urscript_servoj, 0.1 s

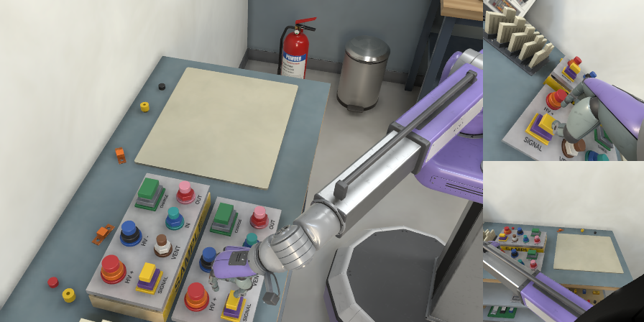R joints -67 90 243 -37 -70 66, 462 695 99, 8 0 -100, 99 12 8, 14, tips 15 24 122, 16 71 122, 6 34 81, -8 30 75, -18 32 66. Torso joints 696. Base. Camera 230 1204 1086, 25 -64 -72, -93 -38 1
servoj([-1.1612, 1.5655, 0.243, -0.6542, -1.2252, 1.1562])
rq_move(218)
set_thumb([0.015, 0.024, 0.122])
set_index([0.016, 0.071, 0.122])
set_middle([0.006, 0.034, 0.081])
set_ring([-0.008, 0.030, 0.075])
set_little([-0.018, 0.032, 0.066])
set_torso([0.696])
set_base([0.000, 0.000, 0.0000])

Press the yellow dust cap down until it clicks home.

servoj([-1.1580, 1.5514, 0.244, -0.6779, -1.2041, 1.1729])
rq_move(217)
set_middle([0.006, 0.035, 0.084])
set_ring([-0.009, 0.031, 0.077])
set_little([-0.017, 0.032, 0.070])
